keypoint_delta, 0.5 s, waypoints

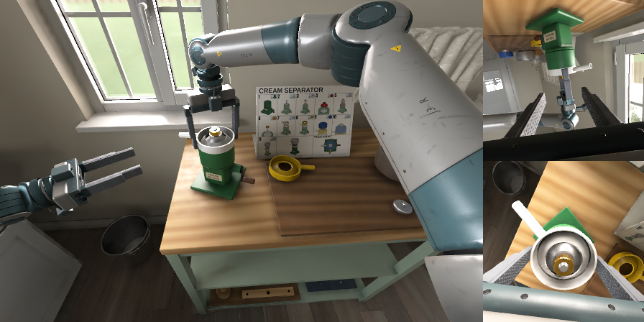R -84 383 537, 0 100 -1, 91 0 41, 128. L -293 358 398, 83 0 56, -56 0 83, 76. Base. Camera 579, 0 67 75, 100 0 0

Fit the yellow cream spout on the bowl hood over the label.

R506428501502500498499500503 L500500500 B500500500
